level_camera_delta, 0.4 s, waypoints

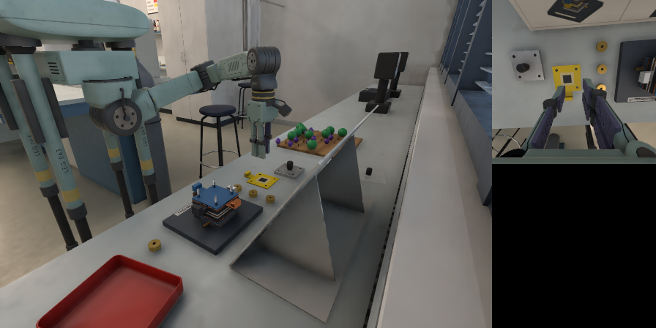R 47 265 681, 1 100 0, -63 1 -78, 30. Base. Camera 386, 0 42 91, 100 1 0

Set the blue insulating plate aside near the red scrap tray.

R405500422500593502497 B500500500
